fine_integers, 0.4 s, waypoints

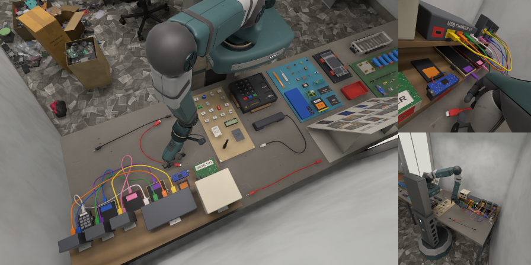R 297 -338 830, 21 5 -98, 27 -96 1, 12, tips 17 27 106, 18 65 107, 7 43 74. Base. Camera 520 -355 1690, -33 18 -93, 40 92 3
29728,-33795,83020,-30717,-4258,-3355,1206,1703,2730,10588,1777,6541,10698,656,4332,7381,0,0,0

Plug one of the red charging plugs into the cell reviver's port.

29831,-33990,82570,-30559,-7793,-969,1159,1732,2775,10696,1701,6597,10806,642,4328,7398,-2,0,-1
